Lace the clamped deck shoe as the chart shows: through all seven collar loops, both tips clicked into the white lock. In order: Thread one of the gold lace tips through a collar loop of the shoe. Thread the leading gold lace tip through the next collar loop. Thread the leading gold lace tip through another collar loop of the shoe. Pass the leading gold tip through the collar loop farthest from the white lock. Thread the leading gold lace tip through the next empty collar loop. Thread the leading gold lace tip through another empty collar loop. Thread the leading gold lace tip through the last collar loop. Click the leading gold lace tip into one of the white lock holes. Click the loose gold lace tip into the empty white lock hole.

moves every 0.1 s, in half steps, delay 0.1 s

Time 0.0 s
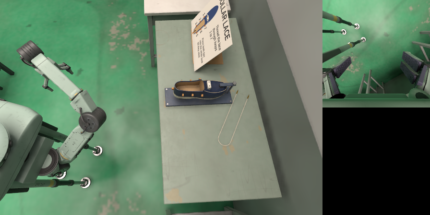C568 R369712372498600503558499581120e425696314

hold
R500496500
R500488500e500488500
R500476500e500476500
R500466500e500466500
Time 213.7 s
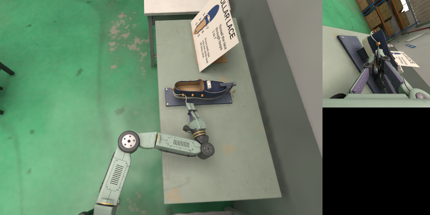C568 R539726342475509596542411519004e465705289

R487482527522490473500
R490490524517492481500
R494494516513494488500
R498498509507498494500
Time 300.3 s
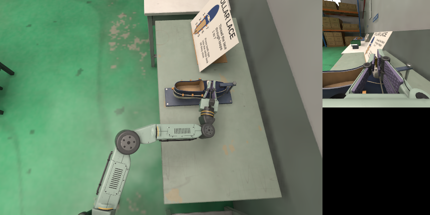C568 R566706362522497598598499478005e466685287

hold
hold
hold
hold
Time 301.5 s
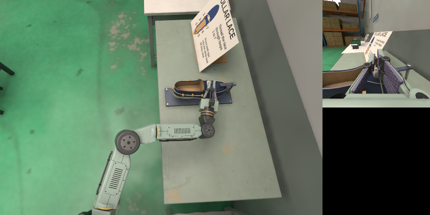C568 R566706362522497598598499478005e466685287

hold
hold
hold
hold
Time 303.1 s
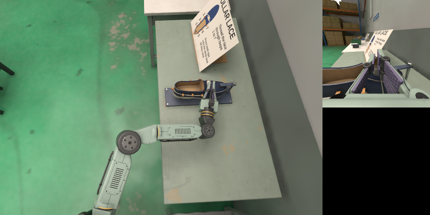C568 R566709362521497598598498479005e467687287

hold
hold
hold
hold
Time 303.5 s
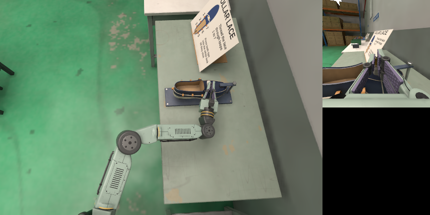C568 R566709362521497598598498479005e467687287

hold
R500508500
R500512500
R500514500
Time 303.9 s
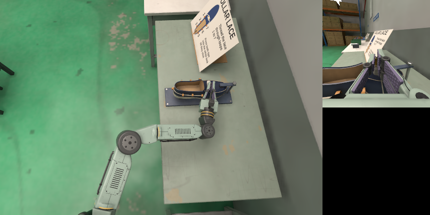C568 R566709362521497598598498479005e467687287

R500514500
R501516502
R502518501
R502520499
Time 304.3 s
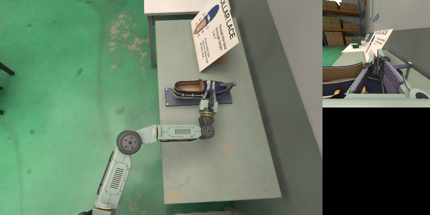C568 R566710362521496598598498479005e468688287

R502518499
hold
hold
hold
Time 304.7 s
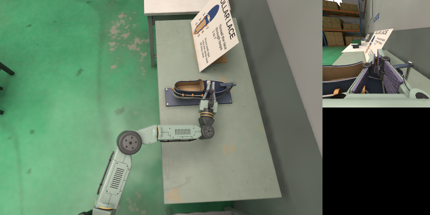C568 R566710362521496598598498479005e468688287

hold
hold
hold
hold
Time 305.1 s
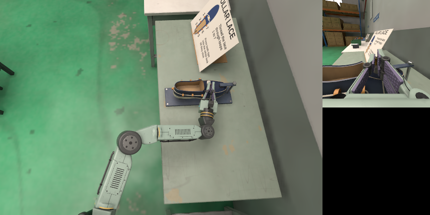C568 R566710362521496598598498479005e468688287

hold
hold
hold
hold
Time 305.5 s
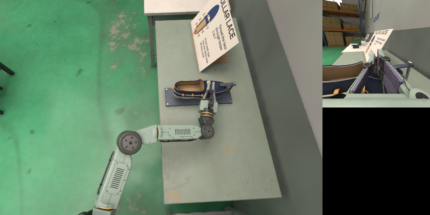C568 R566710362521496598598498479005e468688287

hold
hold
hold
hold
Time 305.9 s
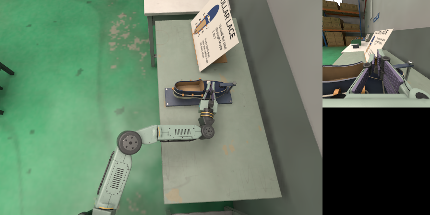C568 R566710362521496598598498479005e468688287

hold
hold
hold
hold
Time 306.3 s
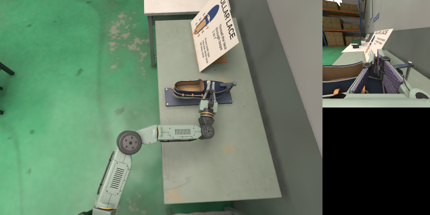C568 R566710362521496598598498479005e468688287

R502510499
R502502499
R500498500
R500496500
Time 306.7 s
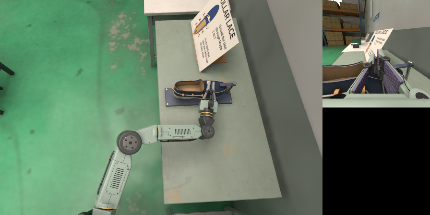C568 R566710362521497598598498479005e467688287

hold
hold
hold
R500498500
R500500500502500499510
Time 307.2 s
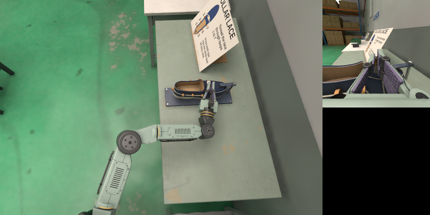C568 R566710362521498598598498479005e467687287

hold
hold
hold
R499502498
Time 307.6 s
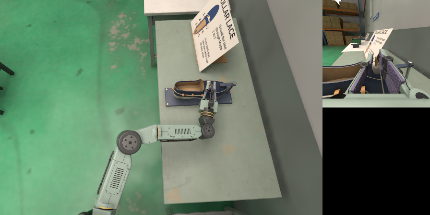C568 R566710362521497598598498479016e467688287

R499500490
R497498480
R494498477
R494498477
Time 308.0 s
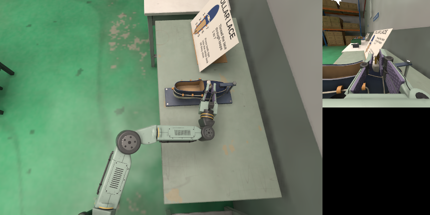C568 R565710358521497598598498479016e466687287

R494498477
R496500478
R498500486
R501500496
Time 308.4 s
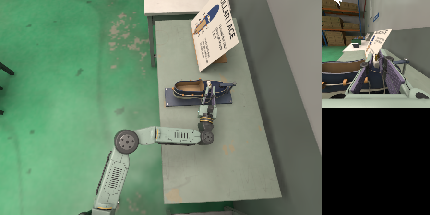C568 R564709354521497598598498479016e465686287

hold
hold
R503500510
R504500522
R505500526
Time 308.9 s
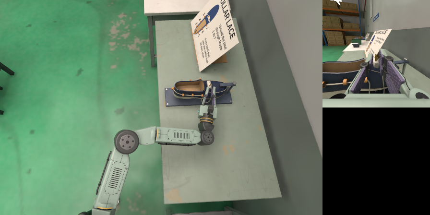C568 R565709356521497598598498479016e466686287

R505500526500502500500
R506500523e506500498
R504500522e508498498
R503500512
